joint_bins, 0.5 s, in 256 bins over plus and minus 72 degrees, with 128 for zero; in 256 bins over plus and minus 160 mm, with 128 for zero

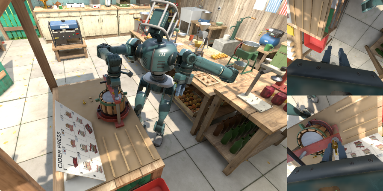R joints 104 12 -85 62 -81 103 -79, 545 -59 298, 1 0 -100, 76 65 1, 18. L joints 107 66 -76 121 -81 104 -63, 393 273 318, 26 0 -97, -84 49 -23, 24. Torso joints 379. Base. Camera 1095 348 846, -71 -30 -64, -42 90 5

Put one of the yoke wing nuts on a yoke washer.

127 128 128 128 128 128 128 0 128 128 128 128 128 128 128 55 128 128 128 128
